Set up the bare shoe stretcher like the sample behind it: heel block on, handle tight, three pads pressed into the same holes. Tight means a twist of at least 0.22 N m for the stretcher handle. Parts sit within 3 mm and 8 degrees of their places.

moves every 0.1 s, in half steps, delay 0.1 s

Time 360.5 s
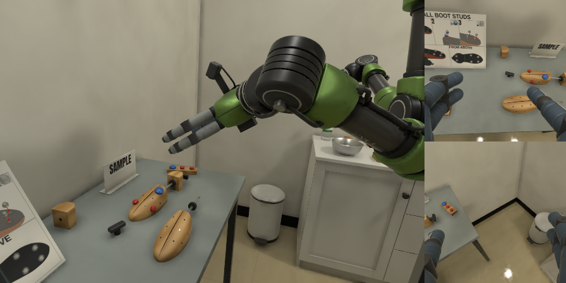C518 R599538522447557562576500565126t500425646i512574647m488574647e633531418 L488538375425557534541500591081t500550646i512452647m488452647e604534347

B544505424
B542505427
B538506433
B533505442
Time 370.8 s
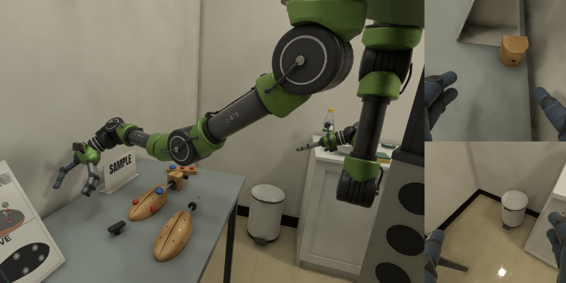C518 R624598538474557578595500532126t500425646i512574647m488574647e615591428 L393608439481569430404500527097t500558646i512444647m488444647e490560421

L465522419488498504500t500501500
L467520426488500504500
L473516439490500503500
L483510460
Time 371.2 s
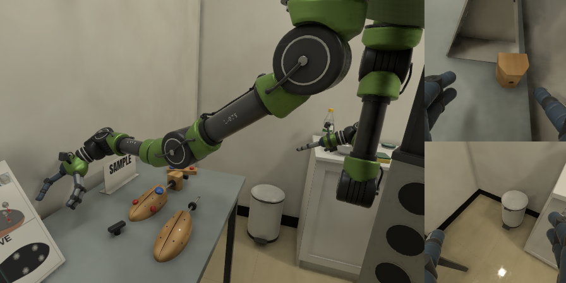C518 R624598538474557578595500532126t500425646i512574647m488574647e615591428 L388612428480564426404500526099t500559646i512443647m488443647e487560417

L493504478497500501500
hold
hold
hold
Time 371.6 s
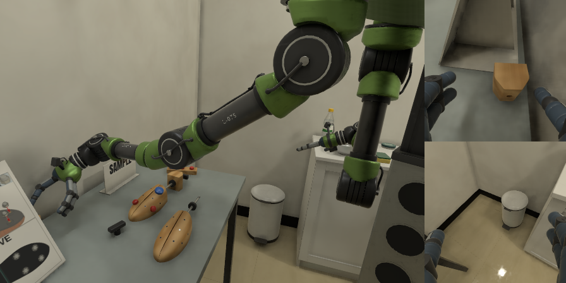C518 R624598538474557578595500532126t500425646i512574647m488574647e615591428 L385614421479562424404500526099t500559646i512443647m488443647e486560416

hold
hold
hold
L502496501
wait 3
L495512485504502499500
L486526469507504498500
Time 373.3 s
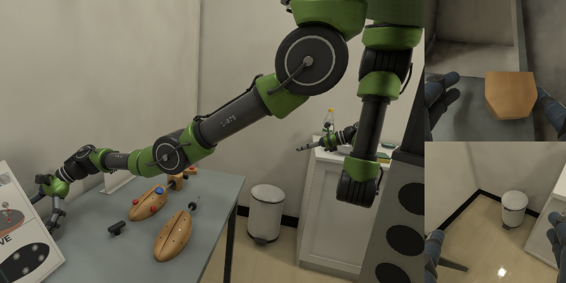C518 R624598538474557578595500532126t500425646i512574647m488574647e615591428 L379623412478567429404500530088t500554646i512448647m488448647e483560409

L500498500i500504500m500504500
Li500504500m500504500
L498498499i500504500m500504500
L497496501i500504500m500504500
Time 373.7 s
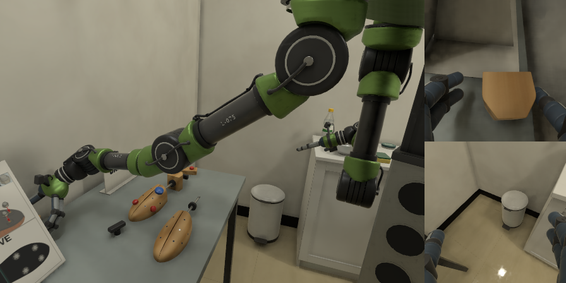C518 R624598538474557578595500532126t500425646i512574647m488574647e615591428 L379623411479568429404500529084t500554646i512453647m488453647e482560410

L496496501i500504500m500504500
L497496501i500505500m500505500
Li500505500m500505500
L500498500i500505500m500505500
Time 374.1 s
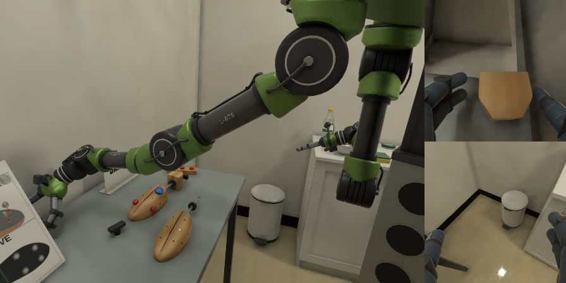C518 R624598538474557578595500532126t500425646i512574647m488574647e615591428 L378623412478567429404500530080t500554646i512457647m488457647e481558410

L500496500i500505500m500505500
L500496500i500505500m500505500
Li500505500m500505500
Li500505500m500505500
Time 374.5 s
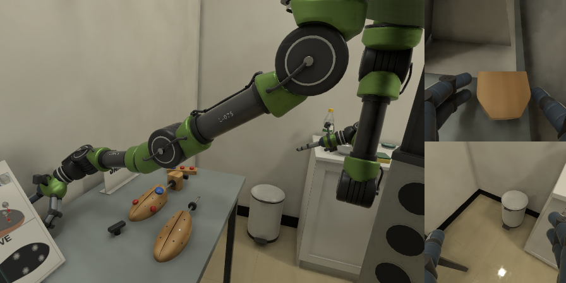C518 R624598538474557578595500532126t500425646i512574647m488574647e615591428 L378623412479568429404500529074t500554646i512463647m488463647e480556411

Li500505500m500505500
Li500506500m500506500
Li500506500m500506500
Li500506500m500506500
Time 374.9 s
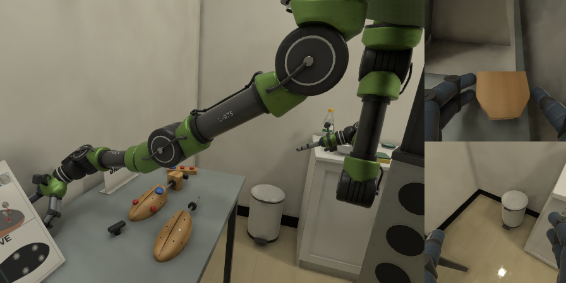C518 R624598538474557578595500532126t500425646i512574647m488574647e615591428 L378623412478568429404500529068t500554646i512469647m488469647e480556411

Li500506500m500506500
Li500506500m500506500
Li500506500m500506500
Li500506500m500506500
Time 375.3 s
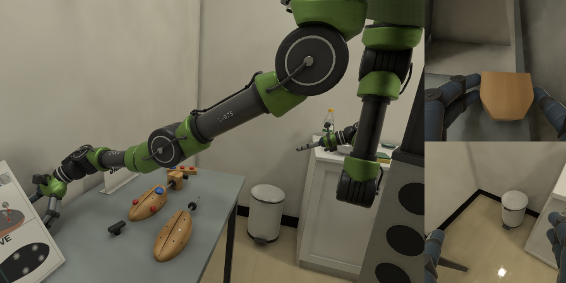C518 R624598538474557578595500532126t500425646i512574647m488574647e615591428 L378623412478568429404500529062t500554646i512475647m488476647e480556411

Li500507500m500506500
Li500507500m500506500
Li500504499m500507499
L513490498t500489500i500508497m500507497
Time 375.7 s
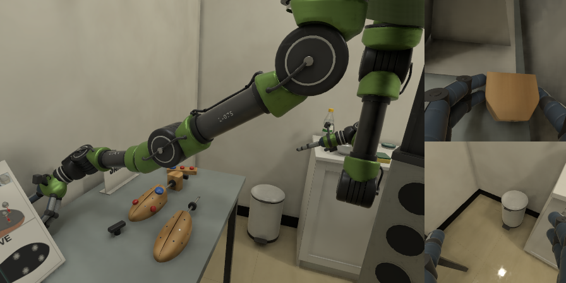C518 R624598538474557578595500532126t500425646i512574647m488574647e615591428 L378623412478568429404500529056t500555646i512482648m488482647e480556411

L524480498t500473498i500516493m500515493
L542470502497496503500t500460494i500524488m500523488
L554462509492490504500t500461494i500525488m500524488
L558458515490486503500t500461494i500528487m500528488
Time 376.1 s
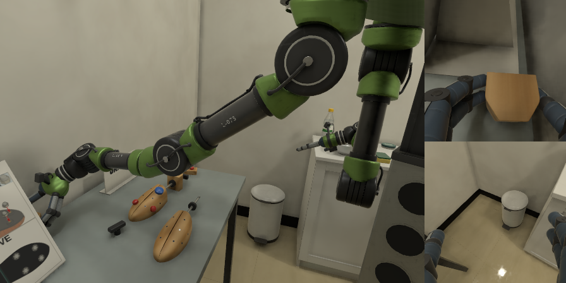C518 R623598538474557578595500532126t500425646i512574647m488574647e615591428 L380621412479567429404500529052t500552645i512483647m488483647e485562409

L558460517489486502500m500528487
L542470513491490501500
hold
L510490502497496501500
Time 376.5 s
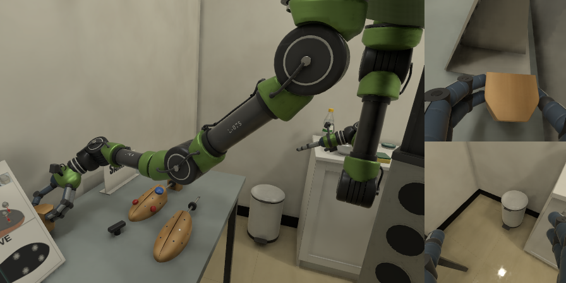C518 R624598538474557578595500532126t500425646i512574647m488574647e615591428 L389615414482563425403500523051t500552645i512483647m488483647e491568410

L504494499
hold
hold
L525492513499498504500
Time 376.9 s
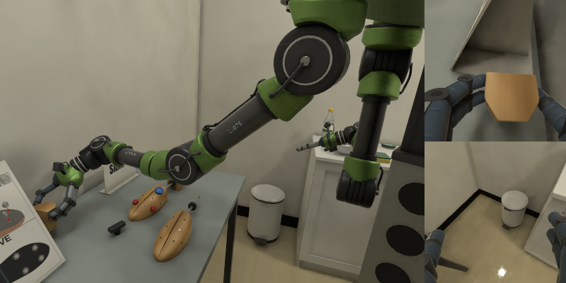C518 R624598538474557578595500532126t500425646i512574647m488574647e615591428 L390614414484562424402500521051t500552645i512483647m488483647e491568411

L549488529498496506500
L580482548498494510500
L600476560500492513500
L611472568501492515500
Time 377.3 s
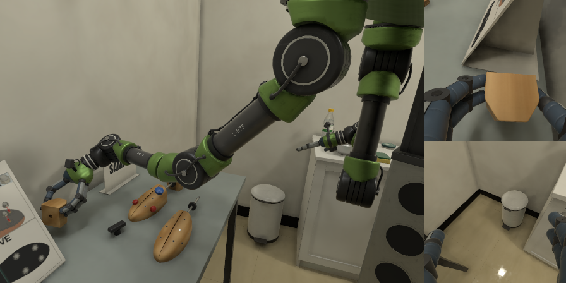C518 R624598538474557578595500532126t500425646i512574647m488574647e615591428 L398613420483561423402496519051t500552645i512483647m488483647e496571411

L617472570501494515500
L617472570503494516500
L620474569503496514500
L620474569505496515500
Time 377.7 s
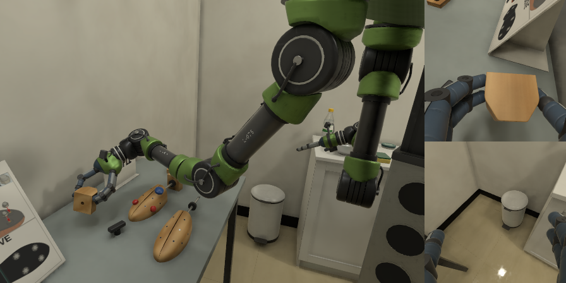C518 R624598538474557578595500532126t500425646i512574647m488574647e615591428 L417608431480561423402487516051t500552645i512483647m488483647e508578413

L620474569506498513500
L620474569508500513500
L620474569509500512500
L620476569509502512500
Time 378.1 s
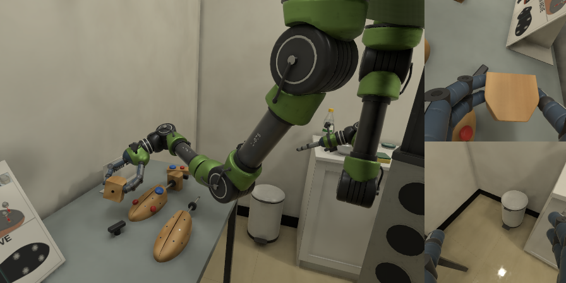C518 R624598538474557578595500532126t500425646i512574647m488574647e615591428 L436604443475562426403479515051t500552645i512483647m488483647e519583414

L620478567509502510500
L620482567512504509500
L620486567512504507500
L620492567511506504500
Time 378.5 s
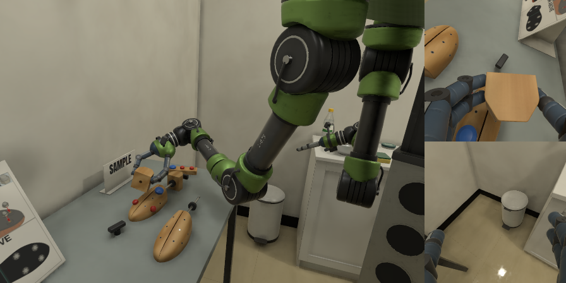C518 R624598538474557578595500532126t500425646i512574647m488574647e615591428 L456601454470565430405473516051t500552645i512483647m488483647e528585415

L620498569511508500500
L620510567508510495500
L619524565504512489500
L614542561498512482500
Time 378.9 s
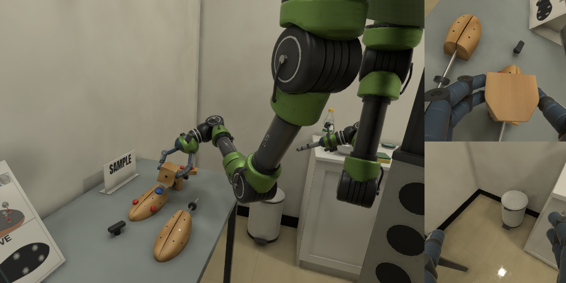C518 R624598538474557578595500532126t500425646i512574647m488574647e615591428 L473601464467568435406471518051t500552645i512483647m488483647e535585417

L608556554494514476500
L603570546489514472500
L595578537484514469500
L582574526483510470500
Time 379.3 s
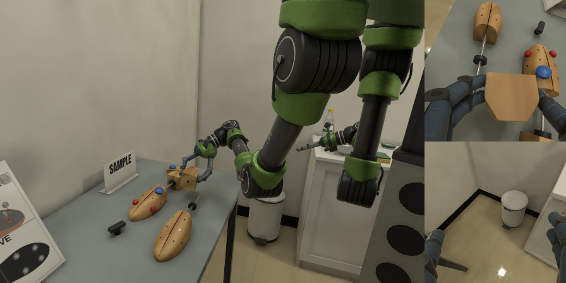C518 R624598538474557578595500532126t500425646i512574647m488574647e615591428 L493611474470570435405485527051t500552645i512483647m488483647e541584421

L565560515484508475500
L540538506489504483500
hold
hold
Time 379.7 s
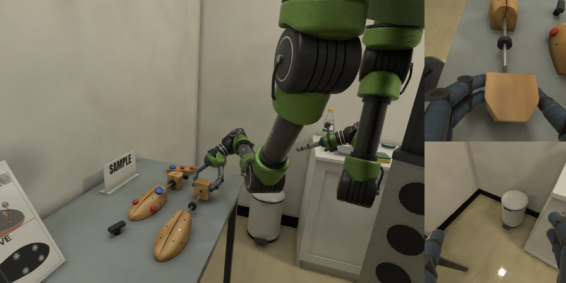C518 R624598538474557578595500532126t500425646i512574647m488574647e615591428 L503621477476567430405500532051t500552645i512483647m488483647e543582425

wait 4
L499500497
L497500497
hold
L499500497
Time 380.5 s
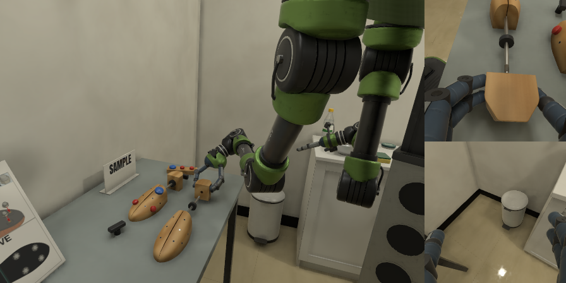C518 R624598538474557578595500532126t500425646i512574647m488574647e615591428 L503621477477567430405501532051t500552645i512483647m488483647e543582425

hold
hold
L497504486
L494508475501502498500
L493510468
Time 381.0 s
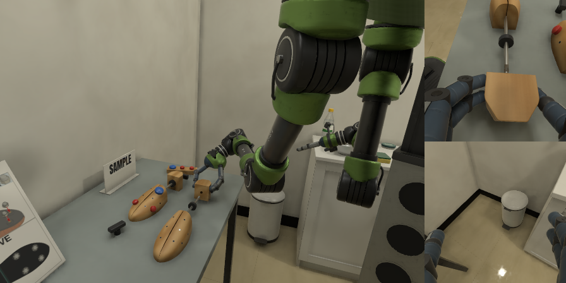C518 R624598538474557578595500532126t500425646i512574647m488574647e615591428 L503622477477567430405501532051t500552645i512483647m488483647e543582425

L491506467
L488502462
L487500455
L486500446
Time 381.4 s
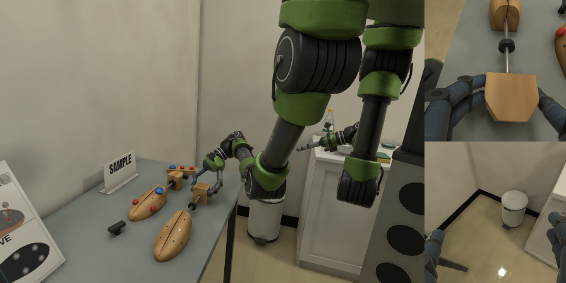C518 R624598538474557578595500532126t500425646i512574647m488574647e615591428 L502623472477567430406502533051t500552645i512483647m488483647e543585419

L483498441
L483498441
L483498447
L488498457
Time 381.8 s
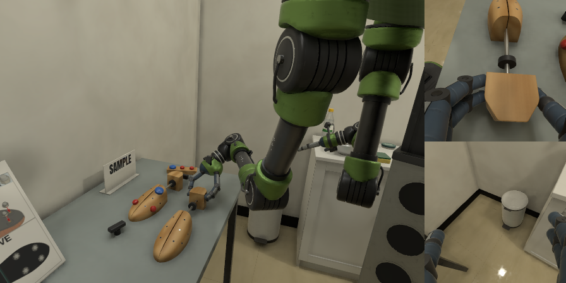C518 R624598538474557578595500532126t500425646i512574647m488574647e615591428 L499623464477568430406501533051t500552645i512483647m488483647e543589411

L490498469
L494498481
hold
hold
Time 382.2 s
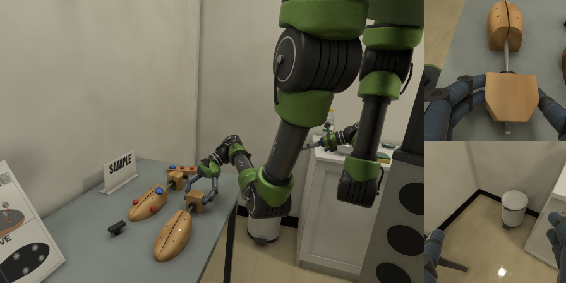C518 R624598538474557578595500532126t500425646i512574647m488574647e615591428 L497623457477568430406502533051t500552645i512483647m488483647e543591406

hold
L501500498t500471497i500522491m500522491
Lt500490500i500508498m500508498
Lt500501500i500499500m500499500
Lt500502500i500498500m500498500
Lt500503500i500497499m500497499
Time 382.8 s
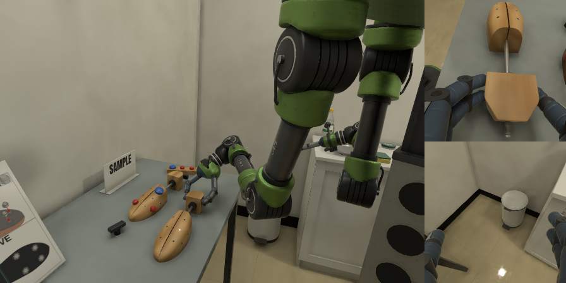C518 R624598538474557578595500532126t500425646i512574647m488574647e615591428 L497623457477567430406502533055t500554645i512481647m488482647e543591406

Lt500503500i500496499m500496499
Lt500511500i500481499m500481499
Lt500517500i500466500m500466500
Lt500513501i500464500m500464500
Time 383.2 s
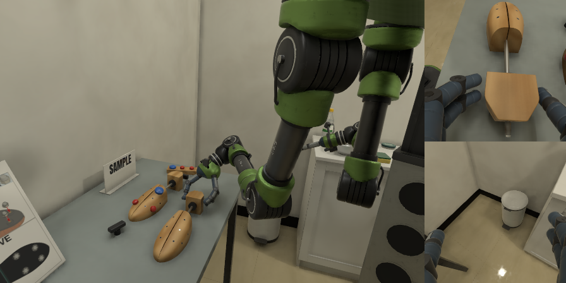C518 R624598538474557578595500532126t500425646i512574647m488574647e615591428 L497623457477567430406502533075t500562645i512470647m488470647e543591406

Lt500510500
Lt500504500m500488499
Lt500499500
Lt500495501
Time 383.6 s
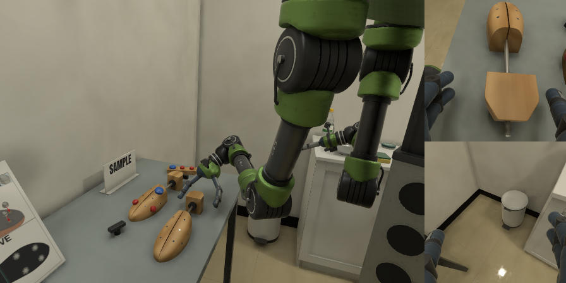C518 R624598538474557578595500532126t500425646i512574647m488574647e615591428 L497623457477567430406502533117t500574645i512440647m488440647e543591406

Lt500494500
Lt500494500
Lt500494500
Lt500495500
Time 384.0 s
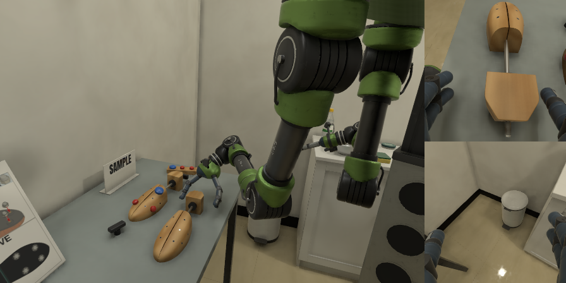C518 R624598538474557578595500532126t500425646i512574647m488574647e615591428 L497623457477567430406502533110t500567646i512439647m488439647e543591406

hold
R496498499500498500500t500504500i500496500m500496500 L501496498
R473500499499488497500t500512500i500488500m500488500 L498490506
R443502498497474497500t500512500 L496480516
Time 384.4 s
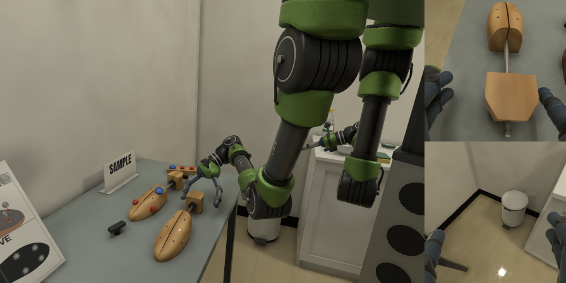C518 R623598538473557577595500532126t500428646i512571647m488571647e615591428 L497623457477567430406502533106t500563646i512439647m488439647e543591406

R410504497496458494500t500511499i500490499m500490499 L500458530504498501500
R386504497496446494500t500511500i500489500m500489500 L505442538510496502500
R372506496496442492500t500511500i500489500m500489500 L508438537529488502500
R365506496498442493500t500512500i500488500m500488500 L506448530552478504500
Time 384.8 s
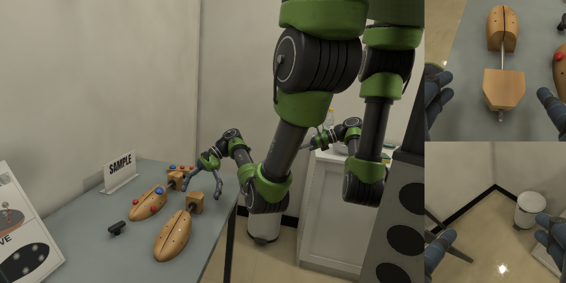C518 R608599538459560568585498553095t500443646i512556647m488556647e621592430 L497617462477570432405500532106t500562646i512439647m488439647e543589410

R360506492500444494500t500511500i500489500m500489500 L502464518569468504500
R359504489502446494500t500511500i500488500m500488500 L498474510577462505500
R359504489502448494500t500512500i500488500m500488500 L496480505578458503500
R359504489504452495500t500512500i500488500m500488500 L495482502579456499500
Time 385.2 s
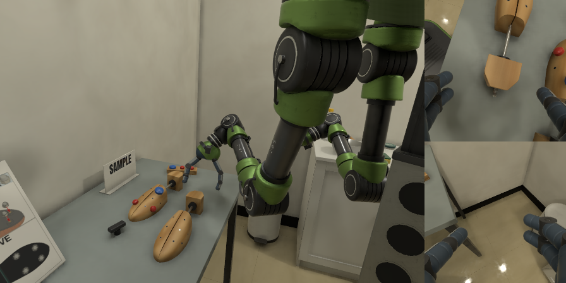C518 R585600537442562553565495576067t500457646i512542647m488542647e629594439 L498611466485590459401489512106t500562646i512439647m488439647e542590408

R359506489503454497500t500512500i500488500m500488500 L497484503578454496500
R357506489501456498500t500504499i500497499m500497499 L497482503577452494500
R359504489501458498500t500515496i500489498m500489498 L497480503574450491500
R359504489499460496500t500502500i500498500m500498500 L497480503571448485500
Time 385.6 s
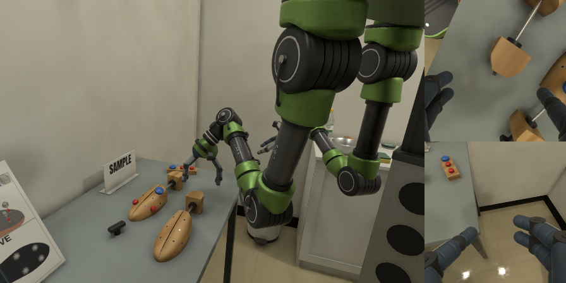C518 R562602536432563537543493590045t500469645i512531646m488531646e630595451 L497609468493600499402493482106t500562646i512439647m488439647e542592399

R359504489499462496500t500512497i500490498m500490498 L497480503569446480500
R358504487498464495500t500497502i500500501m500500501 L497480503568444478500
R358504487496466494500t500507498i500494499m500494499 L497478503565442475500
R358504487494468494500t500495502i500502501m500502501 L497478501563440472500
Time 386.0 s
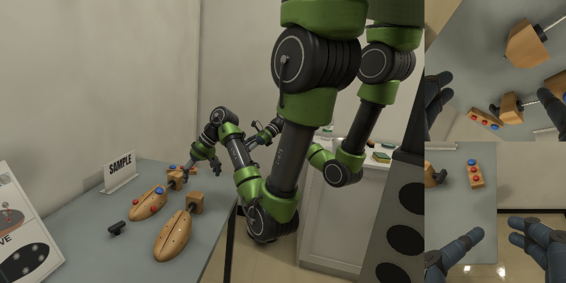C518 R539603534428566522523492597031t500477644i512524646m488524646e623594465 L497606470498593536413516454106t500563646i512439647m488439647e543594390

R358504487495470492500i500502501m500502501 L499478502561440467500
R358502487493472489500 L499480502558440464500
R357500482495474485500 L499480502555440460500
R358498480495476483500 L500482500552440457500
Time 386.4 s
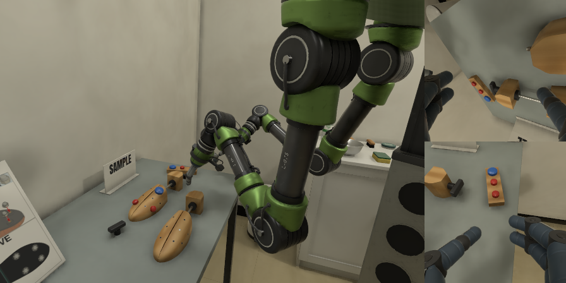C518 R515604532429570507506495600035t500473646i512526647m488526647e609589479 L496602471496576565438549439106t500563646i512439647m488439647e546595382

R360498477494478481500 L500482500548440451500
R364496476495480479500 L500482500546440449500
R383494477497484480500 L500486500543440445500
R408494479498488482500 L501490498539442444500
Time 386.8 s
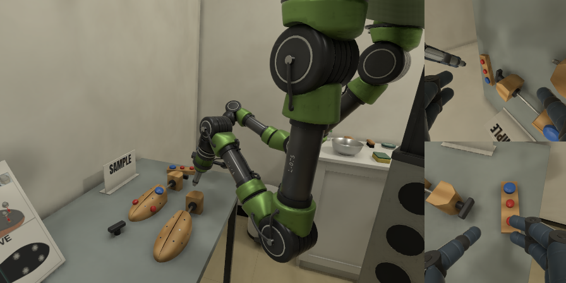C518 R492605528437578496492499600035t500473646i512526647m488526647e591579489 L496599472489558581476577441106t500563646i512439647m488439647e549595376

R443494486500494487500 L501492498536442441500
R473496492 L503492499533444438500
L501496498532444435500
R501498498 L501498498529446432500
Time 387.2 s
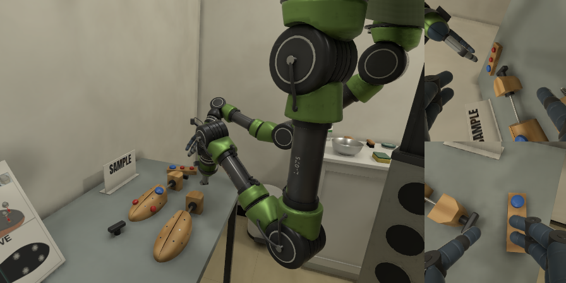C518 R482604526443582494489500599035t500473646i512526647m488526647e579570493 L496597472478546586522588458106t500563646i512439647m488439647e553595372

L501500498527448431500
L501500498523450430500
L501500496522452427500
L501500496520452427500
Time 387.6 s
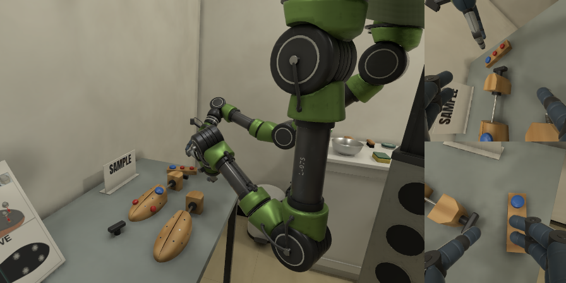C518 R482604526443582494489500599035t500473646i512526647m488526647e579570493 L495597472471543585559578481106t500563646i512439647m488439647e555595370

L501500496517454423500
L501500496515456423500
L501500496514458422500
L501500496513460424500
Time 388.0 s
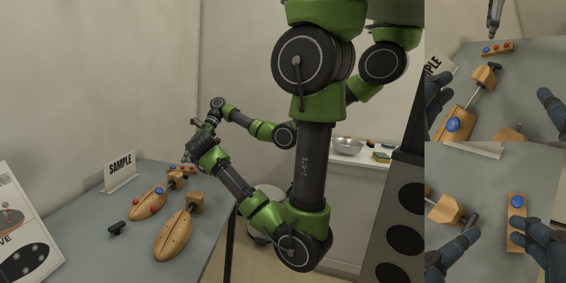C518 R482604526443582494489500599035t500473646i512526647m488526647e579570493 L495597471468549581591541511106t500563646i512439647m488439647e556595370

L501500496509468433500
L501500498507474445500
L501500498504484465500
hold
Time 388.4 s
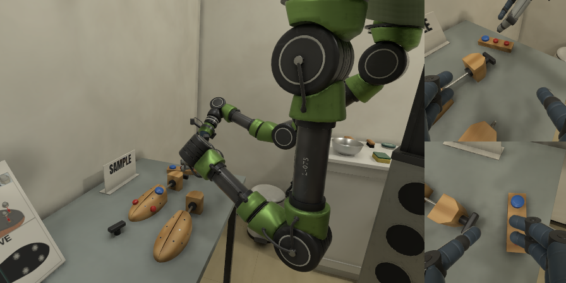C518 R482604526443582494489500599035t500473646i512526647m488526647e579570493 L495598471473557578595505530106t500563646i512439647m488439647e557595371

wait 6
L503498499
hold
hold
B500499502
B500497510
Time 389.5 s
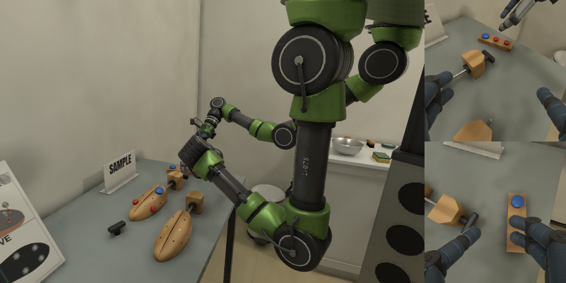C518 R482604526443582494489500599035t500473646i512526647m488526647e579570493 L495598471474557578595501532106t500563646i512439647m488439647e557595371

B501493521
B501490533
R502498501 B502486543
B502483553
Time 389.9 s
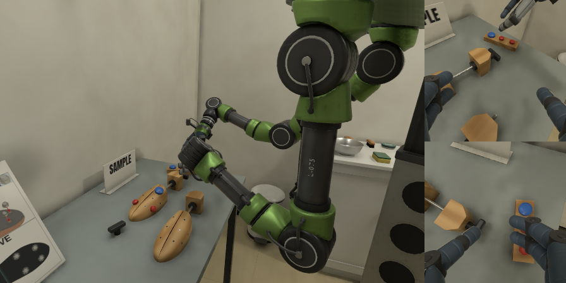C518 R477604521444582491483500599035t500473646i512526647m488526647e575570494 L493598467470557576593500537106t500563646i512439647m488439647e560595370

B503481561
B503479568
B504477573
B504476578
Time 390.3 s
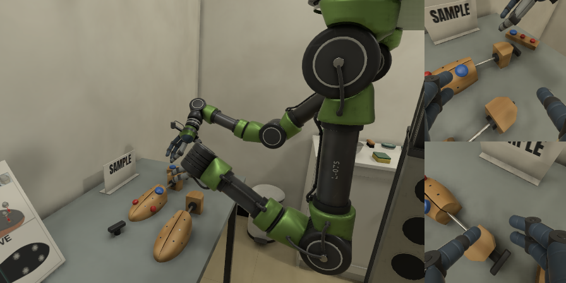C518 R463604504446582481466500594035t500473646i512526647m488526647e564570494 L488598453457557570585501552106t500563646i512439647m488439647e571595370

B504475580
B504475581
B504475580
B504476577
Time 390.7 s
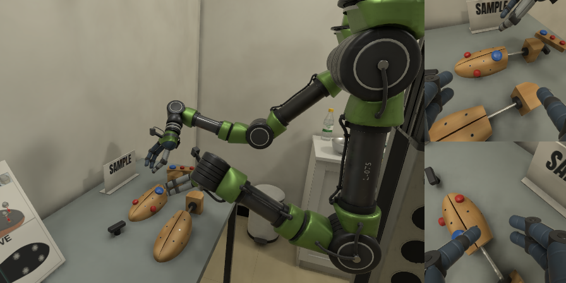C518 R449604477452582469445500584035t500473646i512526647m488526647e550570491 L485598434442557558571500571106t500563646i512439647m488439647e585595372

B504477572
B504479567
B503482560
B502484551
